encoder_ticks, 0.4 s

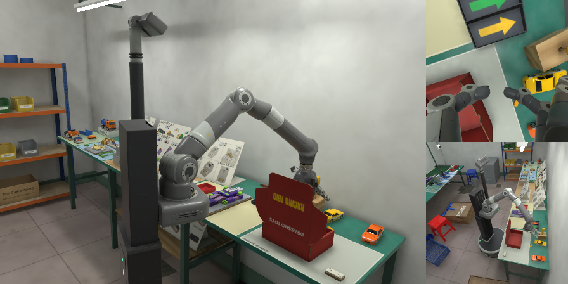R joints -20 47 -28 87 16 58 -34, 696 19 908, 6 5 -100, 100 -4 6, 25, tips 0 -25 157, 30 123 158, 0 23 160, -30 122 159. Torso joints 775. Base. Camera -301 -1116 1558, 40 89 -24, 91 -40 3
1825,2587,1727,3040,2228,2708,1665,25,0,-25,157,30,123,158,0,23,160,-30,122,159,775,0,0,2048

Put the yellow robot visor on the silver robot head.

1910,2702,1703,2868,2232,2771,1662,25,0,-26,158,30,126,157,0,23,160,-30,126,156,776,0,0,2048
